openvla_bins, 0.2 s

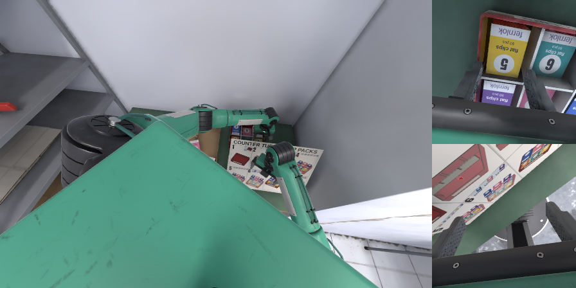R 220 141 671, 0 52 85, 77 55 -34, 110. L 278 -36 919, 1 51 86, -99 -11 7, 57. Base. Camera 1657, 0 -52 -85

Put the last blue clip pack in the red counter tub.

128 128 128 128 128 128 255 127 121 117 128 128 128 132 128 128 128
